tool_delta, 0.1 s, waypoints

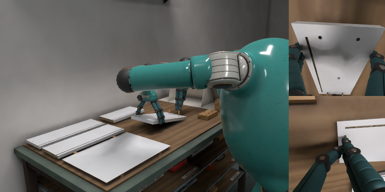R 191 404 1412, -13 98 -13, -64 -18 -74, 0, tips 0 16 142, 12 19 157, -12 19 157. L 14 412 1232, 0 100 -1, -76 0 65, 126, tips 0 78 144, 12 -77 145, -12 -76 145. Base. Camera 480, -1 24 97, 100 3 0

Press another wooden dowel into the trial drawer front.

R500500506500500500500t500519483i500498500m500496499 L500500500500499500497t500485505i500509503m500510503 B500501500
